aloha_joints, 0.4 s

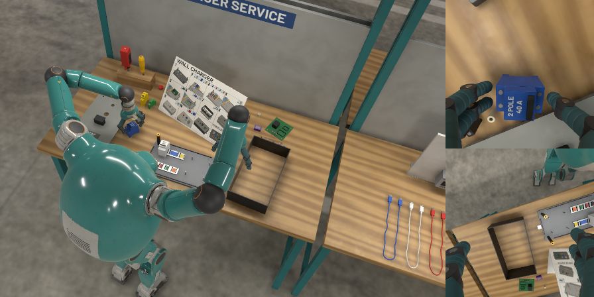R joints 26 147 4 105 -31 95 109, 282 -338 419, 0 0 -100, 0 100 0, 126, tips 0 -75 146, 12 74 147, -12 74 147. L joints 74 78 -74 125 -96 76 -133, 366 260 46, 0 -1 -100, -96 28 0, 71, tips 0 44 145, 12 -43 147, -12 -43 147. Torso joints 478. Base. Camera -547 -723 1737, 52 27 -81, 55 -83 8
[1.293, 1.365, -1.299, 2.173, -1.668, 1.321, -2.321, 0.56, 0.000, 0.044, 0.145, 0.012, -0.043, 0.147, -0.012, -0.043, 0.147, 0.452, 2.557, 0.072, 1.836, -0.534, 1.650, 1.907, 1.00, 0.000, -0.075, 0.146, 0.012, 0.074, 0.147, -0.012, 0.074, 0.147, 0.478, 0.000, 0.000, 0.000]

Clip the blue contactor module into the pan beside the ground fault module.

[1.293, 1.366, -1.299, 2.174, -1.668, 1.321, -2.321, 0.34, 0.000, 0.024, 0.143, 0.012, -0.027, 0.146, -0.012, -0.027, 0.146, 0.452, 2.557, 0.072, 1.836, -0.534, 1.650, 1.906, 1.00, 0.000, -0.075, 0.146, 0.012, 0.074, 0.147, -0.012, 0.074, 0.147, 0.478, 0.000, 0.000, 0.000]
